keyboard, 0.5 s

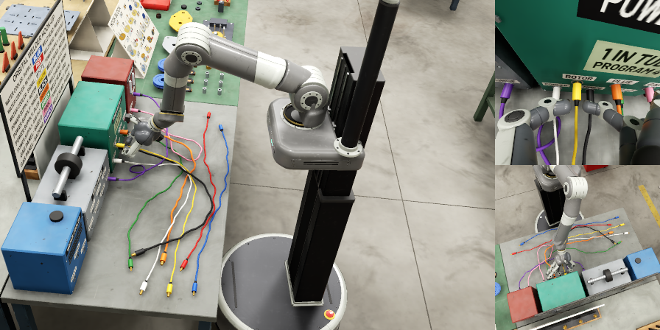R -333 1410 1601, -64 75 15, 7 -14 99, 17, tips 0 -22 158, 30 127 155, 0 18 161, -30 122 159. Base. Camera 1490, 6 67 74, 100 -9 0

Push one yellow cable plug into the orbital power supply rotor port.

> d4 f1 j1 x1 index 0 -1 1 middle 0 -1 0 ring 0 2 -2
